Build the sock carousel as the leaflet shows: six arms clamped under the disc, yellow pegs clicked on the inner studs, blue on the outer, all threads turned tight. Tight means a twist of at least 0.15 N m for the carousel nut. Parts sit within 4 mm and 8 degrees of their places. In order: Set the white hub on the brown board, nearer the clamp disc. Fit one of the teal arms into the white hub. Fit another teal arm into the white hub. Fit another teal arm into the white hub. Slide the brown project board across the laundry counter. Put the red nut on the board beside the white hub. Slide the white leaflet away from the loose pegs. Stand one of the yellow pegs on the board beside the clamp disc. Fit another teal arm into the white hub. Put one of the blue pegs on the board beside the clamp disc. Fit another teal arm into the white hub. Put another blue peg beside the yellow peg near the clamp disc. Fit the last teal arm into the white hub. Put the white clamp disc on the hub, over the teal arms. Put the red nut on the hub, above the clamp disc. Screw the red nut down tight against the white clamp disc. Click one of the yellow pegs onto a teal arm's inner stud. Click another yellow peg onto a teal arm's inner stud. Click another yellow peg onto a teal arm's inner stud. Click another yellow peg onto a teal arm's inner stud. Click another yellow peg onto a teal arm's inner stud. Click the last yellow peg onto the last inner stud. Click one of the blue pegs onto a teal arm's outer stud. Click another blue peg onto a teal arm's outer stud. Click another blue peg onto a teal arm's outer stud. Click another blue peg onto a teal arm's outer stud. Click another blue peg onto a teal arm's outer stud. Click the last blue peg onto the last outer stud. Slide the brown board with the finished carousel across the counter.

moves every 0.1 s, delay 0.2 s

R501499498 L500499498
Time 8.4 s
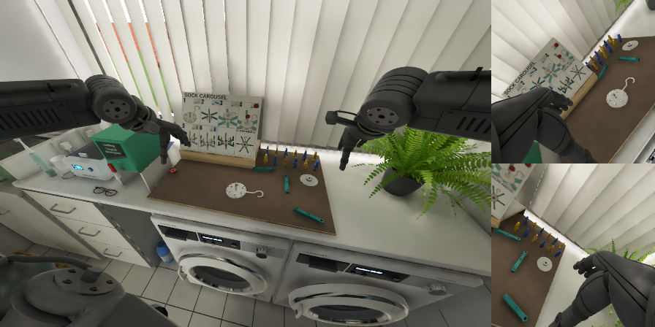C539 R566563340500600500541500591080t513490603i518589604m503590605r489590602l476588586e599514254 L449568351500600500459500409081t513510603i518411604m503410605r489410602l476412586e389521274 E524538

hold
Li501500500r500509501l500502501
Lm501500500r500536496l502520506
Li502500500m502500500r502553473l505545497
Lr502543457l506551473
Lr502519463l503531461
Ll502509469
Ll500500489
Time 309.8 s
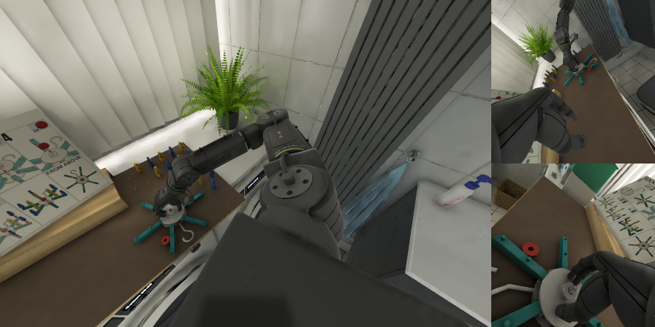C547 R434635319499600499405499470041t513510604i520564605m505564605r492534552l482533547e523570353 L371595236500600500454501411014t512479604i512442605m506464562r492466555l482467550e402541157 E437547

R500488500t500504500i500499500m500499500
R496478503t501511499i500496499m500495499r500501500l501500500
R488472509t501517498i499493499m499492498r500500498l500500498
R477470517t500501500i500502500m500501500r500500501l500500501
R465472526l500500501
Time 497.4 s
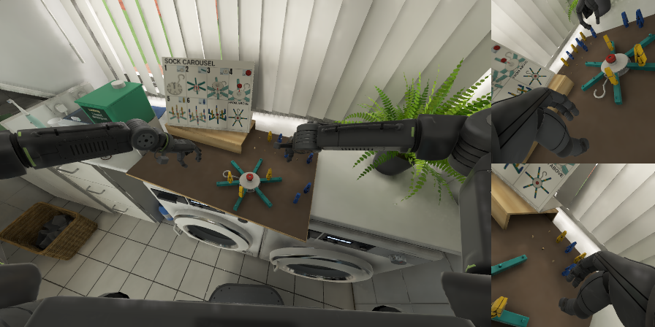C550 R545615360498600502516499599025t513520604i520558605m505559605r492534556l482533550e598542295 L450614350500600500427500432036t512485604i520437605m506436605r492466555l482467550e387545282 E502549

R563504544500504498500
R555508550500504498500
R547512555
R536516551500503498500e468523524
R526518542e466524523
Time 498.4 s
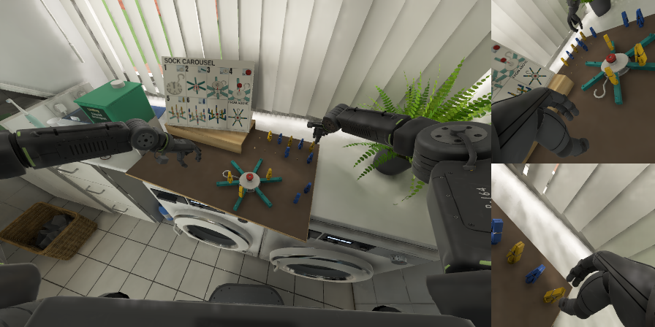C550 R580622392501600500524500597025t513520604i520558605m505559605r492534556l482533550e592552299 L450614350500600500427500432036t512485604i520437605m506436605r492466555l482467550e387545282 E502549

hold
hold
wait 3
R499508498500501501500
R498517499
R498523499
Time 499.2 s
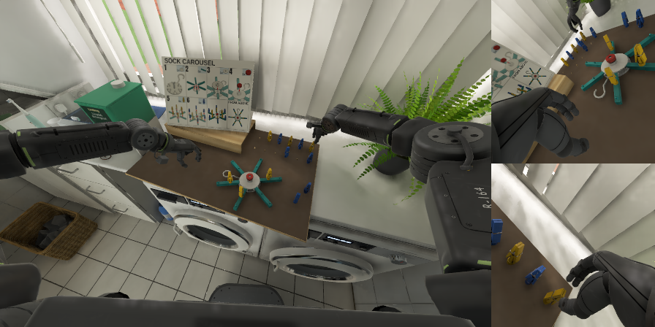C550 R580622392502600501524499597025t513520604i520558605m505559605r492534556l482533550e591552300 L450614350500600500427500432036t512485604i520437605m506436605r492466555l482467550e386545282 E502549

R499523499
R500523498
R500521498t500502500i500498500m500498500
R500516498t500504500i500496500m500495500
R500511498t500504500
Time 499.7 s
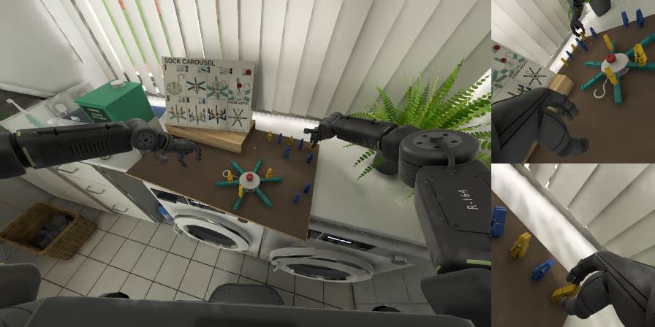C550 R579630392501600500525500597025t513520604i520558605m505559605r492534556l482533550e589558301 L450614350500600500427500432036t512485604i520437605m506436605r492466555l482467550e387545282 E502549

Rt500504500i500496500m500495500
Rt500503500i500496500m500495500
Rt500503500i500496500m500495500
Rt500503500i500496500m500495500
Rt500503500i500496500m500495500
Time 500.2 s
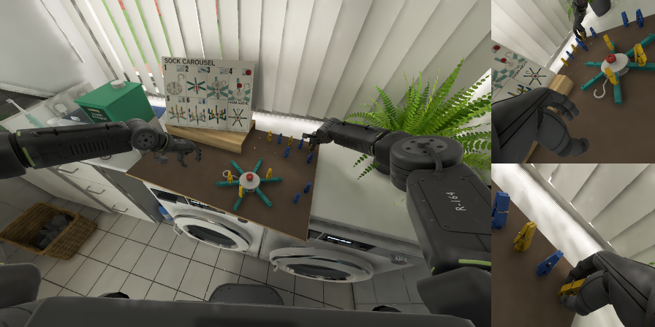C550 R580635392501600500525500597014t513526604i520552605m505552605r492534556l482533550e587561301 L450614350500600500427500432036t512485604i520437605m506436605r492466555l482467550e386545282 E502549

Ri500495500m500497500
Ri500499499m500498499
Rt500508497i499497498m499497497r500500498l500500498
Rt501513496i499495498m499494497
Rt501513495i499495498r500500497l501500498
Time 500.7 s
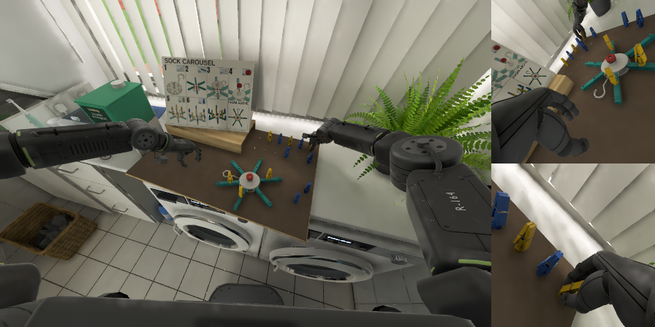C550 R580635392501600500525499597008t513527605i520548606m506548606r492534556l482533550e587561301 L450614350500600500427500432036t512485604i520437605m506436605r492466555l482467550e386545282 E502549

Rt501512496i499494498l501500498
Rm500493497r500500498
Rr500500498l500500498
Rr500500498l500500498
hold
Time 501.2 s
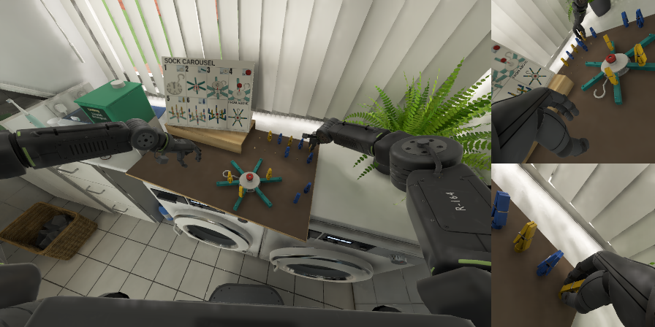C550 R579635392501600500525499597006t513529604i520549605m505548605r492534552l483533547e587561301 L450614350500600500427500432036t512485604i520437605m506436605r492466555l482467550e386545282 E502549

Rr500500498l500500498
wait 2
R501490497r500501498l500501499
R500481497
R498473497501499500500
R493469495500496500500e508480497
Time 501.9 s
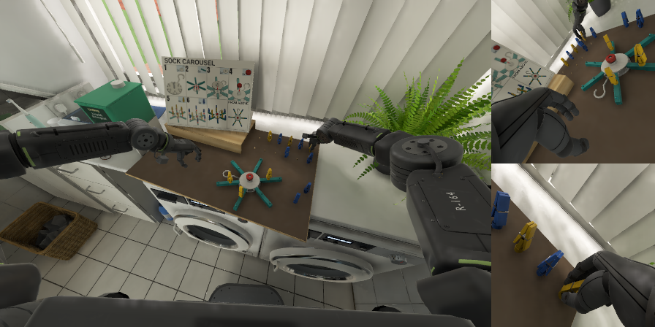C550 R579635392501600500525499597006t513529604i520549605m506547605r492534549l482533544e587561301 L450614350500600500427500432036t512485604i520437605m506436605r492466555l482467550e386545282 E502549

R481468490500489501500r499501499l500501499e511478496
R468470484500480501500e514478494
R452474477500471500500e513481493
R439478472500463500500e511486493
R430484468499458500500e505493497
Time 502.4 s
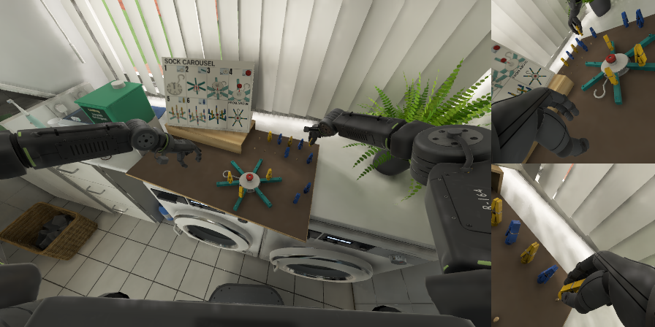C550 R574624390500600501515499599006t513529604i520549605m506547605r491535547l482535543e592553299 L450614350500600500427500432036t512485604i520437605m506436605r492466555l482467550e387545282 E502549

R426489466499456501500e500498500
R425494466499455501500e494505504
R424499466499455501500e489511508
R424504466499455501500e481517512
R426509467499455501500e476522513
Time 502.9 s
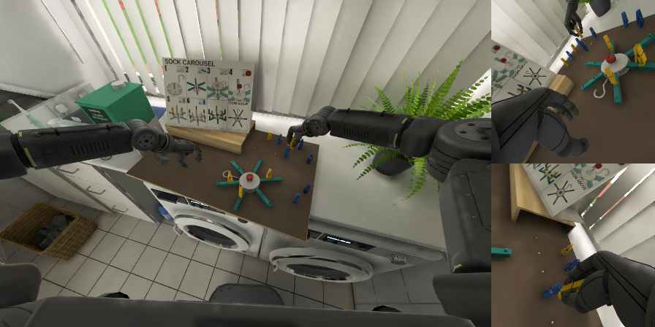C550 R547618378501600501460500592006t513529604i520549605m506547605r491535547l482535543e595549297 L450615350500600500427500432036t512485604i520437605m506436605r492466555l482467550e387545282 E502549

R432514470500459501500
R442519474500465501500
R459522480500475501500
R475522487500485501500
R488516492500493501500
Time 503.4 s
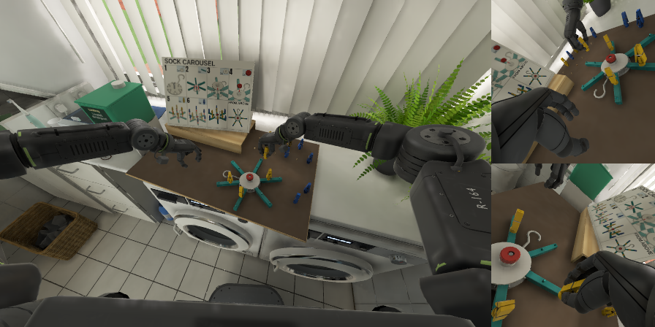C550 R519622366501600500416501554006t513529604i520549605m506547605r491535547l482535543e587556302 L450614350500600500427500432036t512485604i520437605m506436605r492466555l482467550e387545282 E502549

R495509496500497501500
hold
hold
hold
hold
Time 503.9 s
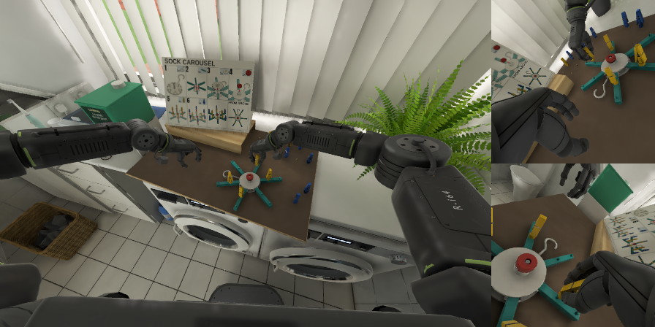C550 R512628363500600500409500542006t513529604i520549605m506547605r491535547l482535543e582562303 L450614350500600500427500432036t512485604i520437605m506436605r492466555l482467550e387545282 E502549

hold
hold
R502499499
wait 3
R501500499500499500500t501514495i499492497m499492496r500501500
R501500499500496501500t502520492i498489496m499489494
R501501500500493501500t502521492
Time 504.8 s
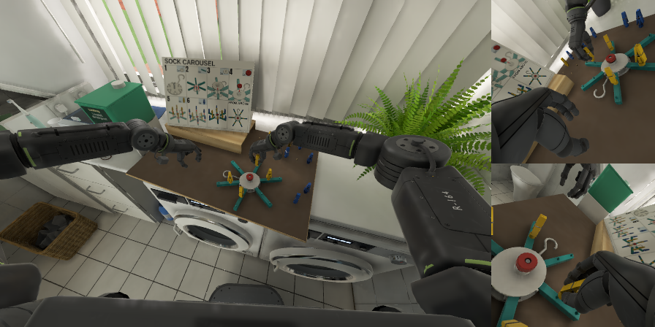C550 R513628363500600500409500542006t513529604i520549605m506547605r491535547l482535543e582562303 L450614350500600500427500432036t512485604i520437605m506436605r492466555l482467550e387545282 E502549

R501503500500493501500t502522491m498488494
R500505499m498489494
R501506499
R501506499
R501507499
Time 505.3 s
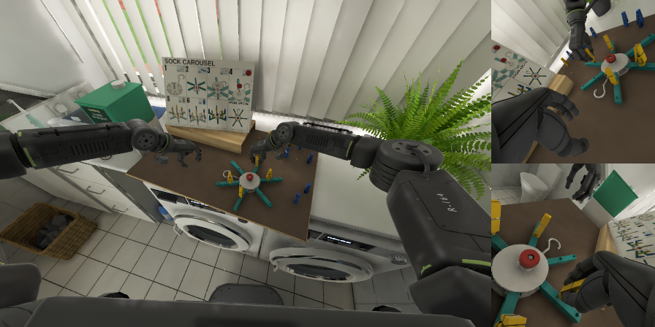C550 R512629364499600499406499535005t513529604i520548605m505547605r491536547l482535543e581565303 L450614350500600500427500432036t512485604i520437605m506436605r492466555l482467550e387545282 E502549

R501508498t502518493i498491497m498491496
R501510498t503520492i498489496m498490495
R501511498t503521491
R501513499
R502512499i498489495
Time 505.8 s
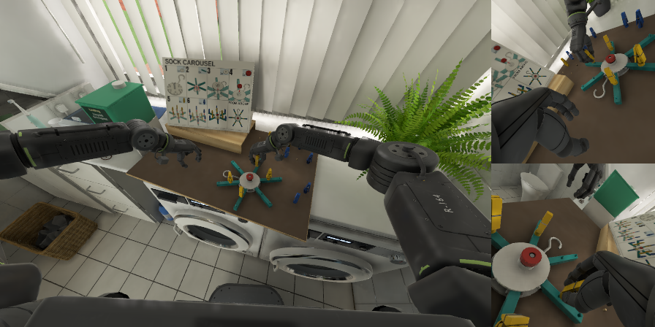C550 R512631364499600500406499535005t513529604i519548605m504546604r491536547l482535543e581566304 L450614350500600500427500432036t512485604i520437605m506436605r492466555l482467550e387545283 E502549

R501510498t502520491m500490495
hold
hold
R501500500500500500500i499493497
hold
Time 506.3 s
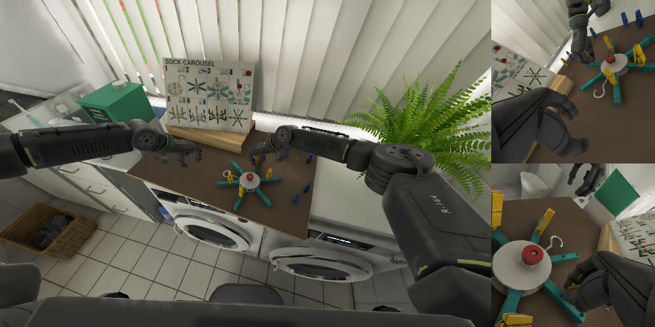C549 R512632365499600500406499535000t514532603i519544604m503545603r491536547l482535542e580568304 L450614351500600500427500432036t512485604i520437605m506436605r492466555l482467550e387545283 E502549

hold
hold
hold
hold
R500499499501498500500
R500498499501494500500
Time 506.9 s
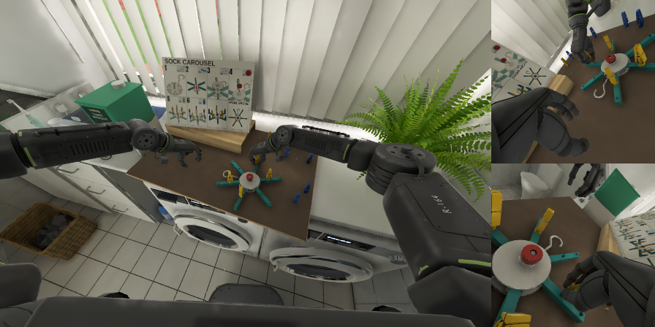C550 R512632364499600500406499535000t516533603i520544604m503545604r491536547l482535542e581567303 L450614350500600500427500432036t512485604i520437605m506436605r492466555l482467550e387545283 E502549

R501497498502489501500
R501497496503484501500t499512496i498496499m502493497
R502498495505480501500
R501499495505477501500i498495498
R502500495505475502500t498511495i499493497m500491496
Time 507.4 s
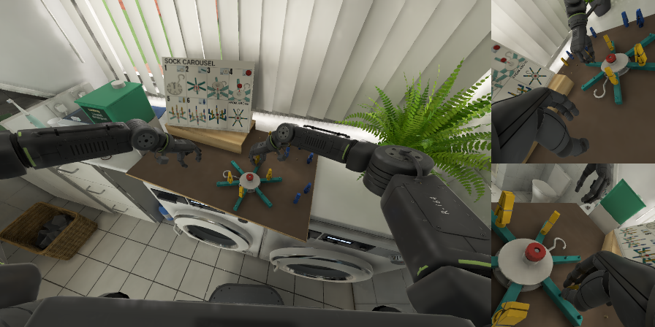C550 R513632364498600502403498522000t516533603i520546605m504546605r491536547l482535542e580569303 L450614350500600500427500432036t512485604i520437605m506436605r492466555l482467550e387545282 E502549

R501500495505475502500t498513495
R502500496504477503500t498515494i498492497m499490495
R501500496504480502500t499518492i498492496m499489494
R501499497503487502500t498512495i499495498m500492496
R501499497
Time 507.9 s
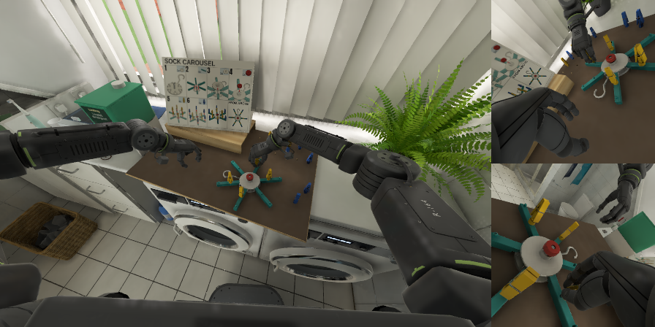C550 R513632363493599508401494489000t516533603i519545605m504546605r491536547l482535542e577573303 L450614350500600500427500432036t512485604i520437605m506436605r492466555l482467550e387545282 E502549

R501499498500497500500
hold
hold
hold
hold
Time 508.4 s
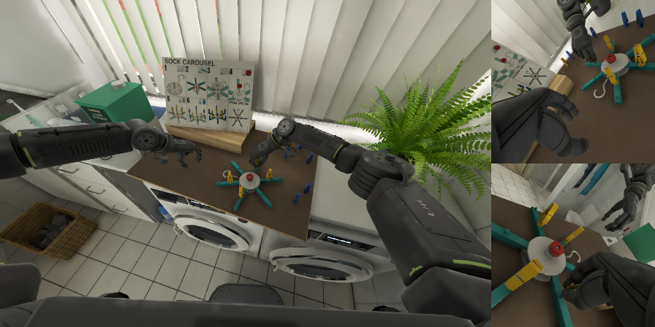C550 R513632362492599509402494479000t516533603i520545604m504546605r491536547l482535542e575573303 L450614350500600500427500432036t512485604i520437605m506436605r492466555l482467550e387545282 E502549

R501500498
hold
R502501498
R501502498
R501504498e497499501
R501505499
R501506499t499513495m500491495
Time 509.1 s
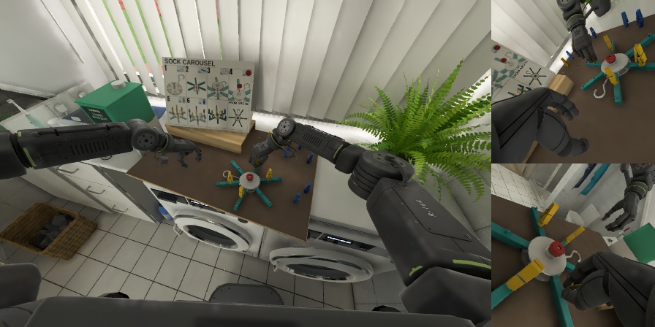C550 R513632362492599509402494480000t516533603i520545604m504546605r491536547l482535542e574574303 L450614350500600500427500432036t512485604i520437605m506436605r492466555l482467550e387545282 E502549

R501499499t500516493i498494497m500489494
Rt500517493i498493497
Rt500517492
hold
Rm499488493
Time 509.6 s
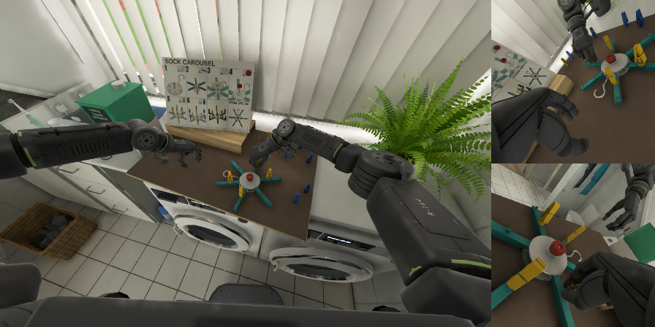C550 R513633362492599509402494479000t516533603i520545604m505546605r491536547l482535542e574573304 L450614350500600500427500432036t512485604i520437605m506436605r492466555l482467550e387545282 E502549

hold
Rt499515494i498494497m501490495
R501501499t497511496i499495498m504495498
R501503499
R501505498t497514494i499494498m501492496
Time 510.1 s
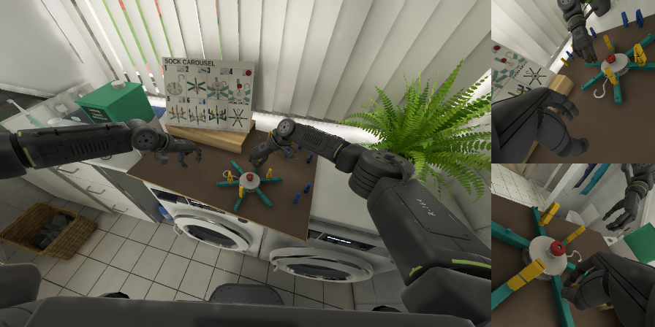C550 R513632362492599509402494480000t518534603i519545604m501544604r491536547l482535542e574573304 L450614350500600500427500432036t512485604i520437605m506436605r492466555l482467550e387545282 E502549

R501507498t498517492i498493497m500490495
R501509498t498518491m500489494
R501511498500500500500
Ri498493497m498489495
hold
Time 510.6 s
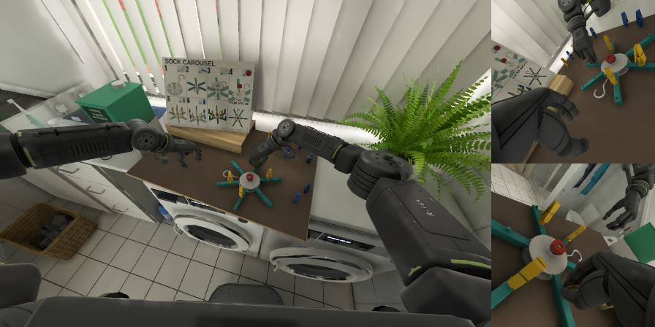C550 R513633363492599509402494480000t518533603i519544604m506547605r491536547l482535542e574574304 L450614350500600500427500432036t512485604i520437605m506436605r492466555l482467550e387545283 E502549

hold
Rt497512495m500489495
R502502499t497512495
hold
Ri499491496
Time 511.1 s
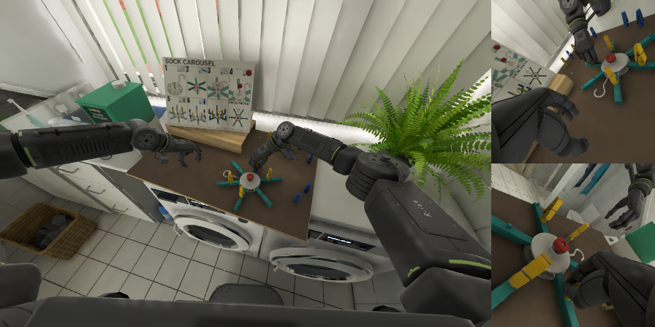C550 R513635362492599509402494479000t519539600i519544604m503545604r491536547l482535542e574575303 L450614350500600500427500432036t512485604i520437605m506436605r492466555l482467550e387545283 E502549

Rt496512494
R501499499
hold
hold
hold
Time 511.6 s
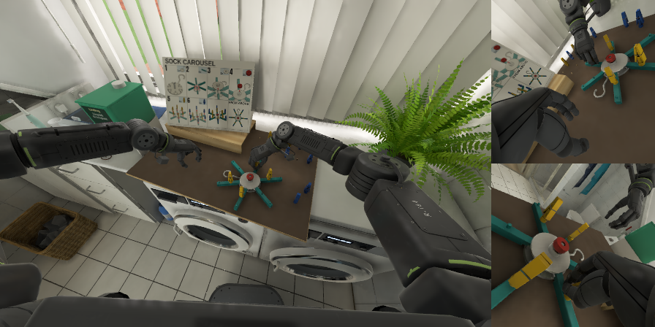C550 R513635362492599509402494480000t519539601i520546605m504545604r491536547l482535542e574575303 L450614350500600500427500432036t512485604i520437605m506436605r492466555l482467550e387545283 E502549

Rm500493497
Rt496509496i498491497m500495498l500500501
Rt495498500i499500499m500505500r500500502l501498502
Rt494482503i500512501m501517502r500497504l500499504
Rt494476503i500515500m501520502r500498507l500499504
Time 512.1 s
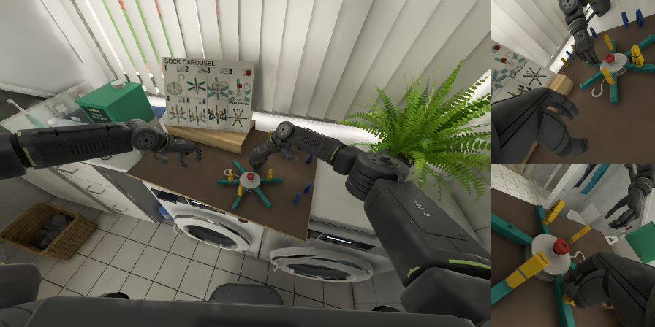C550 R513635362492599509402494480000t519540601i520546605m504541603r491536547l482535543e573574303 L450614350500600500427500432036t512485604i520437605m506436605r492466555l482467550e387545282 E502549

Rt495476503i500514501m501516502l500499503
Rt496481501l500500501
Rt497488500i500505500r500500502l501500501
Rt500499501i500504500l501500501
Rt501505501i500504500
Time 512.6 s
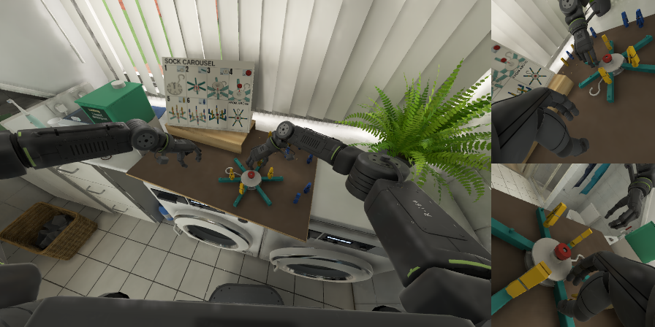C550 R513635362492599509402494480034t512514604i520560606m505562605r491534554l481533547e573574303 L450614350500600500427500432036t512485604i520437605m506436605r492466555l482467550e387545282 E502549

Rl500500501
Rt501504500i501504500l500500501
Ri501504500l500500501
hold
hold
R501499498500501500500
